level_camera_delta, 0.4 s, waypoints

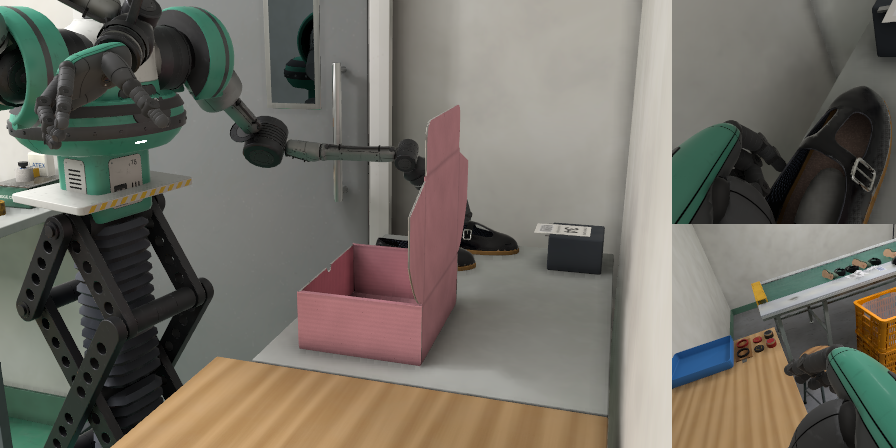R -254 112 846, 46 62 -63, -78 -5 -62, 96, tips 15 -12 123, 21 106 124, 4 106 125, -13 107 122, -28 104 102. L 273 499 1708, 10 99 -13, -84 2 -54, 38, tips 15 -11 124, 15 -83 126, 7 -43 74, -10 -41 66, -21 -39 59. Base. Camera 531, 0 27 96, 100 1 0

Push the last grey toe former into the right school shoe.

R500500500 L544488486507524449499t501500500i500500500m500500500r500500500l500500500 B500500500
